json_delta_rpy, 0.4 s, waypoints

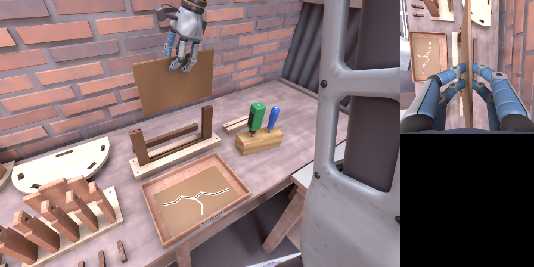R 826 131 375, 5 33 -94, 93 32 17, 0, tips 18 -7 146, 18 8 146, -18 6 146, -18 -9 145. Base. Head -12 41. Camera 289 173 581, 74 -16 -66, -21 -98 0

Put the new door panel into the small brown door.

{"arm": {"position": {"x": -10.3, "y": 25.1, "z": -32.4}, "rotation": {"roll": 0.1, "pitch": 0.5, "yaw": 0.0}, "thumb": {"thumb_x": 0.0, "thumb_y": 24.8, "thumb_z": -14.9}, "index": {"index_x": 0.0, "index_y": -37.1, "index_z": -26.3}, "middle": {"middle_x": 0.0, "middle_y": -35.6, "middle_z": -25.5}, "ring": {"ring_x": 0.0, "ring_y": 35.6, "ring_z": -22.9}}, "base": {"forward": -0.1, "left": 0.3, "turn_left": 0.0}, "head": {"pan": 0.2, "tilt": 0.0}}
